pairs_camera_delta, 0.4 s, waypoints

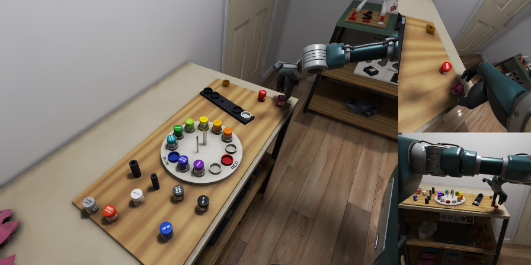R 329 -153 912, 1 71 71, -5 -70 71, 48, tips 15 15 124, 24 79 126, 6 79 125, -10 41 66, -22 39 59. Base. Camera 609, -1 -71 -71

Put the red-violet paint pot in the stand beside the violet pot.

position x=-1 y=+11 z=+10 grip=-19 thumb thumb_x=+0 thumb_y=+11 thumb_z=+0 index index_x=-1 index_y=-12 index_z=+0 middle middle_x=+0 middle_y=-11 middle_z=+0 ring ring_x=+0 ring_y=+0 ring_z=+0 little little_x=+0 little_y=+0 little_z=+0 | base forward=+0 left=+0 turn_left=+0.0
